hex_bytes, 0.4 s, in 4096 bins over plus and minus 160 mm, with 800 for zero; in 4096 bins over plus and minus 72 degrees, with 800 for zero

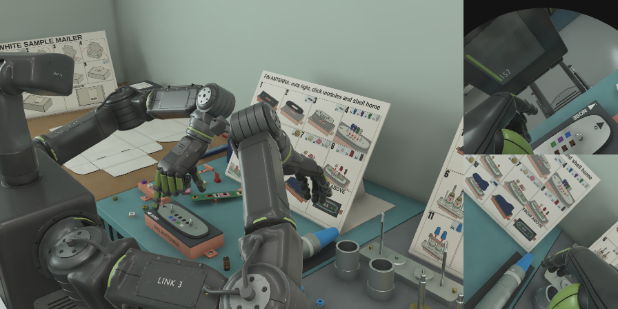R 80 489 872, 0 100 1, 69 -1 73, 96, tips 15 -12 123, 21 106 124, 4 106 125, -13 107 122, -28 104 102. L -148 543 1043, 0 100 3, 81 -2 59, 72, tips 15 12 123, 15 -105 124, 6 -43 74, -10 -40 66, -22 -39 61. Base. Camera 641, -2 40 92, 100 6 0

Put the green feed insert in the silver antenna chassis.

8008008008008008000008008008008008008008008008008008008008008008008EF8428348008008008FD80173C7B68008CF78980080080080080080080E8047EC800800800
